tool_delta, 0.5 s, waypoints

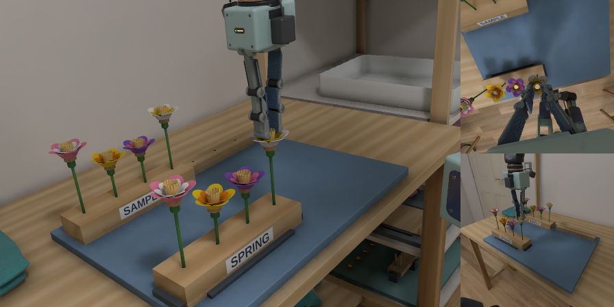R 34 261 711, 0 100 0, 68 0 73, 19. Base. Camera 470, -4 40 92, 99 10 0

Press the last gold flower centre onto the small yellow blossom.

R500500501500500500495 B500500500
